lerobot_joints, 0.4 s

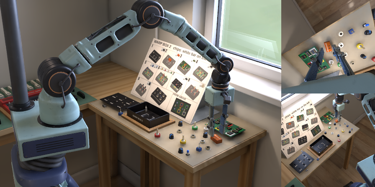R joints -2 55 -6 76 7 49 81, 634 -17 854, 1 1 -100, -100 -6 -1, 38. Torso joints 384. Base. Camera -163 -1256 1650, 33 85 -41, 93 -36 0
{"j1.pos": -1.6, "j2.pos": 55.2, "j3.pos": -5.7, "j4.pos": 75.7, "j5.pos": 6.7, "j6.pos": 49.0, "j7.pos": 80.6, "grip.pos": 28, "t1.pos": 383.6, "forward.pos": 0.0, "left.pos": 0.0, "turn_left.pos": 0.0}

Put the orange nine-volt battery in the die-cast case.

{"j1.pos": -1.5, "j2.pos": 57.1, "j3.pos": -5.6, "j4.pos": 75.5, "j5.pos": 7.0, "j6.pos": 47.1, "j7.pos": 80.5, "grip.pos": 28, "t1.pos": 383.7, "forward.pos": -0.2, "left.pos": -0.1, "turn_left.pos": 0.0}
